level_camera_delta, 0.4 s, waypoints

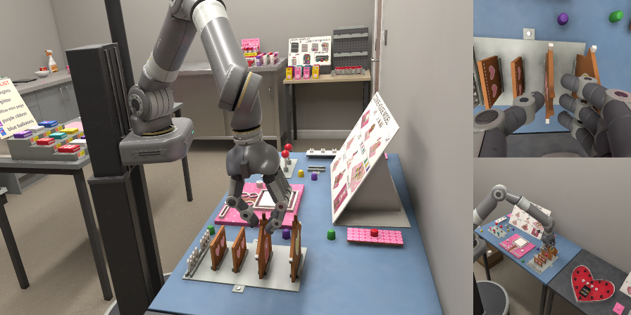R 21 421 755, 10 99 -3, 96 -10 -27, 19, tips 0 -23 176, 30 20 178, 0 20 178, -30 20 178. Base. Camera 546, -3 34 94, 100 9 0

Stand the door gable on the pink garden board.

R500520500500500500499t500500500i500500500m500500500r500500500 B500500500
